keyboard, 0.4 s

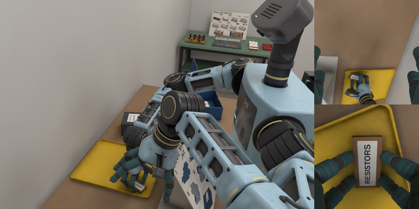R -54 775 747, 0 100 0, -59 0 -81, 30, tips 19 -22 130, 19 24 131, -19 24 131, -19 -22 130. L -17 466 454, -35 94 3, -93 -35 8, 112, tips 18 66 131, 19 -65 131, -19 -66 131, -19 66 131. Base. Camera 795, 2 49 87, 100 -4 0

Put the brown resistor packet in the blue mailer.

R> a4 r57 w8 x15
